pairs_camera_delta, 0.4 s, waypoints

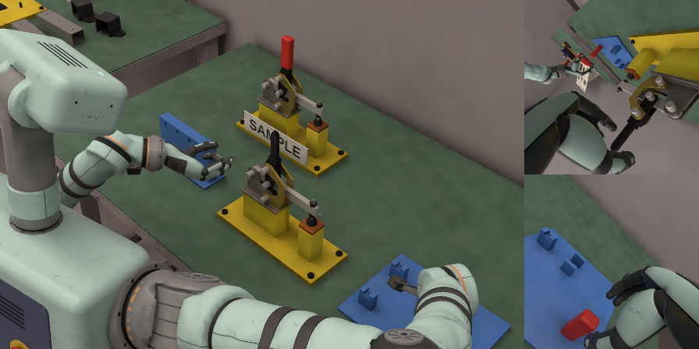R 306 243 1142, -7 72 69, 72 -45 54, 48, tips 13 9 105, 18 69 105, 3 70 105. L -77 -40 1299, 71 -38 59, -67 -63 40, 19, tips 13 -17 104, 13 -62 105, 6 -36 62. Base. Camera 1034, 1 -76 -65

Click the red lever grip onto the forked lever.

R: position x=-3 y=+26 z=+26 rotation rx=+0.5 ry=-0.1 rz=+0.1 grip=-15 thumb thumb_x=+0 thumb_y=+7 thumb_z=+0 index index_x=+0 index_y=-9 index_z=+0 middle middle_x=+0 middle_y=-9 middle_z=+0 | L: position x=+0 y=+0 z=+0 rotation rx=+0.0 ry=+0.0 rz=+0.0 grip=+1 thumb thumb_x=+0 thumb_y=+0 thumb_z=+0 index index_x=+0 index_y=+0 index_z=+0 middle middle_x=+0 middle_y=+0 middle_z=+0 | base forward=+0 left=+0 turn_left=+0.0
